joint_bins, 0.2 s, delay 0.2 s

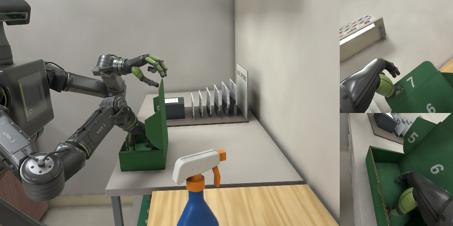R joints 56 33 -59 112 53 -74 22, 464 -44 836, 0 1 -100, 72 70 1, 72, tips 15 2 124, 24 88 125, 6 89 124, -10 40 64, -21 39 58. L joints 64 27 -53 125 8 -71 55, 530 8 1083, 72 -29 -63, -59 23 -77, 29, tips 15 -25 124, 23 -69 125, 6 -69 125, -10 -40 66, -22 -39 60. Torso joints 330. Base. Camera 606 -1010 1272, -4 96 -29, 100 2 -7

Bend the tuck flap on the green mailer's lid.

128 128 128 128 128 128 128 182 128 126 128 128 129 129 128 129 129 128 128 127 128 128 128 119 128 126 115 118 149 129 77 128 128 128 128 128 128 128 128 128 128 128 128 128 128 128 128 128 128 128
